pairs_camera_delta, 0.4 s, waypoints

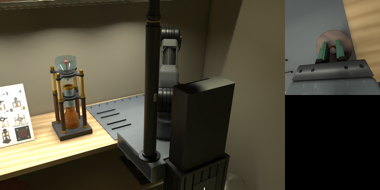R 94 42 1870, -22 54 82, 93 -15 35, 21. Base. Camera 880, 2 -91 -41

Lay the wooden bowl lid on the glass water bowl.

position x=-96 y=-90 z=-90 rotation rx=+0.2 ry=-8.1 rz=-3.4 grip=-21 | base forward=+0 left=+0 turn_left=+0.0
